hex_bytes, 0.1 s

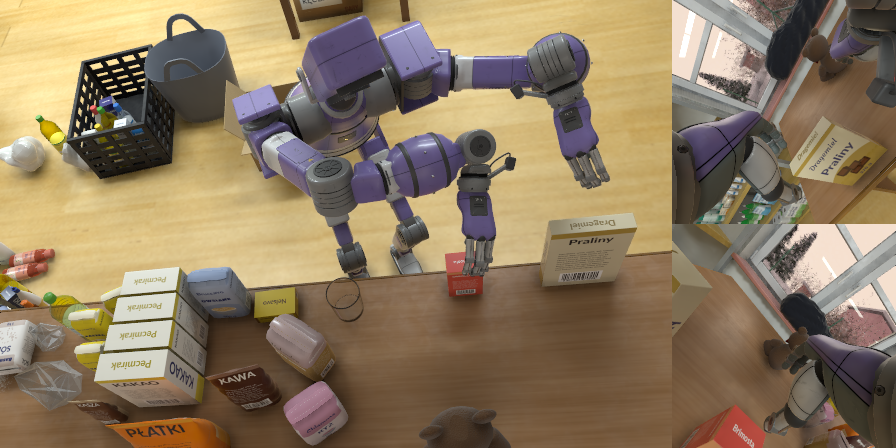R 67 1096 597, -24 93 -29, 12 -27 -96, 74, tips 15 2 124, 21 91 125, 3 91 125, -13 92 122. L 295 981 701, 43 89 -15, 11 12 99, 59, tips 15 -10 125, 21 -84 125, 4 -83 125, -13 -84 121. Camera 1303, -17 83 54, 98 20 0

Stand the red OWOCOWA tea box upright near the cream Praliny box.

done
